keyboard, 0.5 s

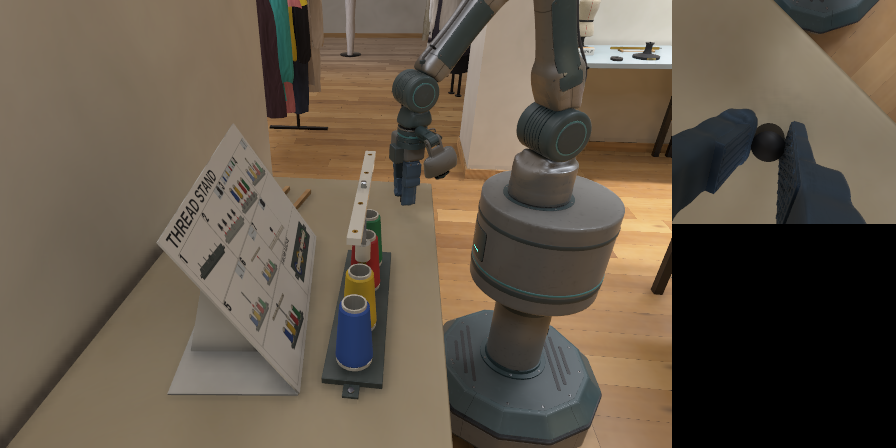R 156 507 960, 0 100 0, 30 1 -95, 20. Base. Camera 558, -1 51 86, 100 2 0

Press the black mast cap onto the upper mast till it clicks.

> a22 r92 s59 q16 x20
